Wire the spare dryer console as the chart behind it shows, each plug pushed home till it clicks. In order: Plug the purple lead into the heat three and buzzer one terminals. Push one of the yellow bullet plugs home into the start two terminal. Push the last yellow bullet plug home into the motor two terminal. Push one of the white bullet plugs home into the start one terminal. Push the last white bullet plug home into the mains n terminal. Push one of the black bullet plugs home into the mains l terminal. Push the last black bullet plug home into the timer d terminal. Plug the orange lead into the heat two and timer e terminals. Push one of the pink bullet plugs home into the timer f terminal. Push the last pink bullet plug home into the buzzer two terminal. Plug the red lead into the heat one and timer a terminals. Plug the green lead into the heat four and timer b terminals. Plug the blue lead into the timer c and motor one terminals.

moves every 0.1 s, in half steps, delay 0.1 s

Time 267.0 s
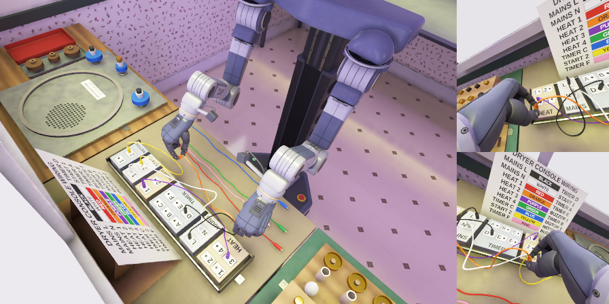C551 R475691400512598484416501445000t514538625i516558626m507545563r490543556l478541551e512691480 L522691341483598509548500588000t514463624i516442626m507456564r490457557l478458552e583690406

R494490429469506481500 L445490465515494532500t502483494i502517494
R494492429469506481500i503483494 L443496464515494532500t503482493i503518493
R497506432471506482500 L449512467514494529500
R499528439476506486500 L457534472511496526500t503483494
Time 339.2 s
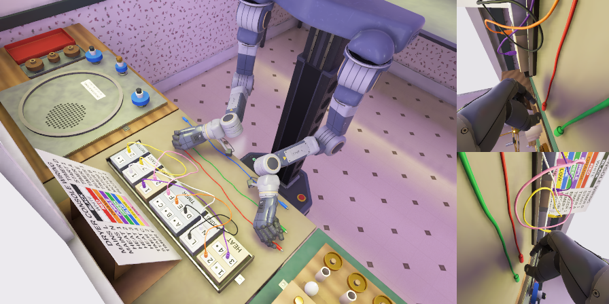C551 R468720442440558556430497428010t515529624i516564625m507544574r490540566l479539559e529700509 L555720345559557443568503573010t515471624i515435625m507457574r490460566l479461559e608700435

R500522500 L502524501
R499520502500502500500 L499520502
R501514503 L499512502499500502500
R502508501 L501508503
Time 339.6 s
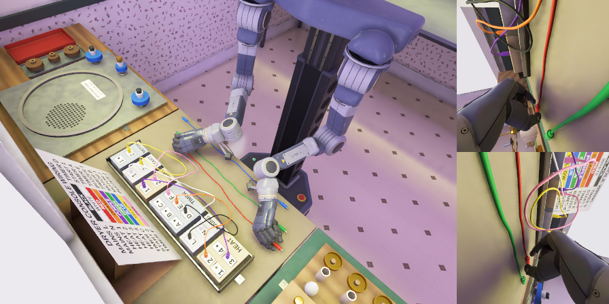C551 R468725442441557557429496430010t515529624i516564625m507544574r490540566l479539559e529700509 L555725345559557443568503574010t515471624i515435625m507457574r490460566l479461559e608699436

R502506501 L502506501
L502506501
R499504502 Lt503500501
hold
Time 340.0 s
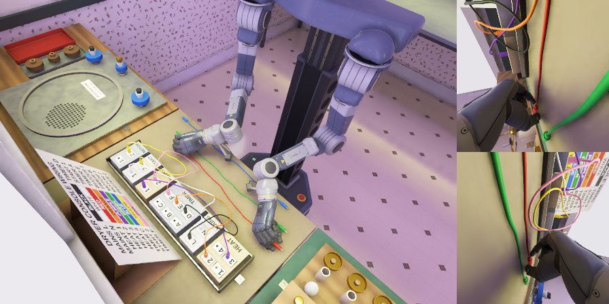C551 R468726442441557557429496430010t513529624i515564625m507544574r490540566l479539559e529699508 L555726345559557443568504573010t513471624i515435625m507457574r490460566l479461559e608699436

Rt503500500
Rt503504500i500498500 Lt503496500i500504500
Rt502505500i500497500 Lt502494500
Li500505500
Rt502506500i500496500 Lt503494500i501506500
Rt502505500i500496500 Lt502494500i501507500
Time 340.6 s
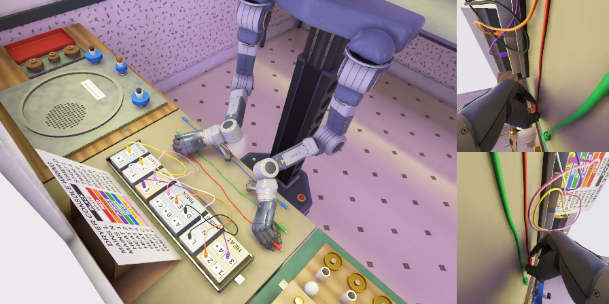C551 R468726442441557557429496430007t513532624i515563625m507544574r490540566l479539559e529699508 L555726345559557442568504573006t513467625i515436626m507457574r490460566l479461559e608699436

Rt502505500i501495500 Lt502494500i501508500
Rt502506500i501494500 Lt502494500i501509499
Rt502506500i501493500 Lt501499500i501509499
Rt502502500i501492500 Lt502494498i502510497m500500499r500500499
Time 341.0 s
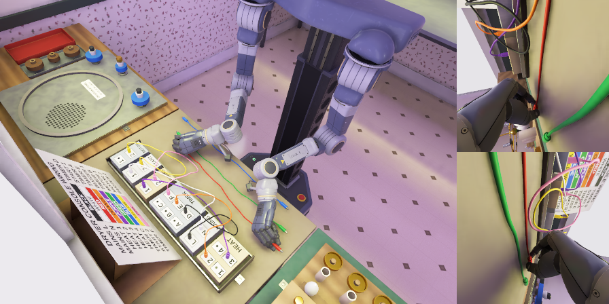C551 R468725442441557557429496430001t513536625i515561626m507544574r490540566l479539559e529699508 L555725345558557442568505573000t513463625i515439627m507457574r490460566l479461559e608699436

Rt502505498i501493498 Lt503489496i503515495m500500497r500500497l500500498
Rt502510496i502489495m500500497r500500498l500500498 Lt503485494i503518493
Rt503515494i503486493r500500497l501500497 Lm500500497r500500497l500500497
Ri503485494m500500497 Lt502486495i503518493m500500497r500500497
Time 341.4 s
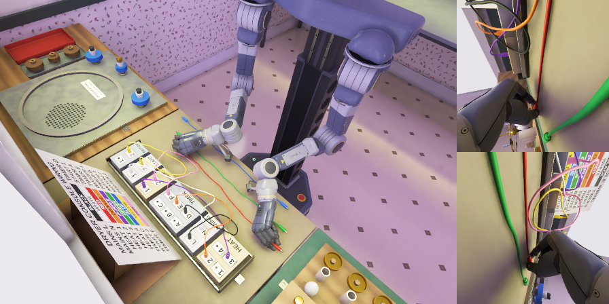C551 R468725442440557557429495430000t514537625i515559627m507544573r490540565l479539559e529699508 L555725345558557442568505573000t514462624i515441627m507457572r490460564l479460558e608699436

Rt502513496i503484495m500500497r500500497l501501498 Lm500500497r500500497l501500498
Rm500500497r500500497l500500498 Lm500500497r500500497l501499498
Rm500500497l500500498
Rm500500497r500500497l500500498 Lm500500497r500499497l500500498
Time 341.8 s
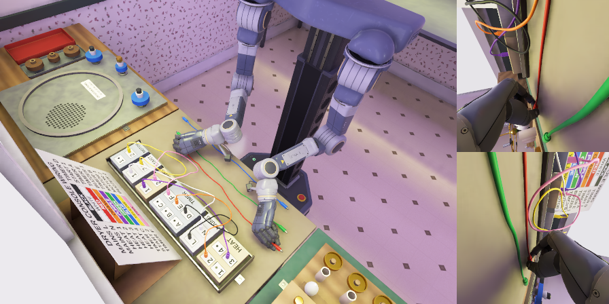C551 R467725442440557557429495430000t514538624i516559626m507544569r490540562l479540556e529699508 L555725345558557442568505573000t514461624i515440627m507457569r490460561l479460555e608699436

hold
Rm500500497r500501497l500501498 Lm500500497r500499497l500500498
R503504503 L503504503
R503502503m500500497l500501498 L503502503i503519494m500499497r500499498l500499498
R503498503m500501498r499501498 L504500501
R503496503 L504496501
